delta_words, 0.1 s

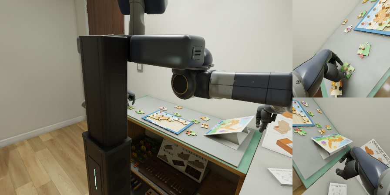R 517 328 613, 1 100 3, 30 -4 95, 12, tips 15 28 125, 15 66 126, 6 44 74, -10 40 66, -21 39 60. L -112 466 1197, 4 100 2, -88 4 -47, 11, tips 15 -28 124, 15 -65 126, 6 -44 74, -10 -40 66, -22 -39 60. Base. Camera 518, 1 32 95, 100 -4 0

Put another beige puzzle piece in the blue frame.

R close 1t500499500i500500500m500499499r500500499l500500499 L right 1 down 3 open 1t500500500i500499500m500500500r499500500l500500500 B500500500
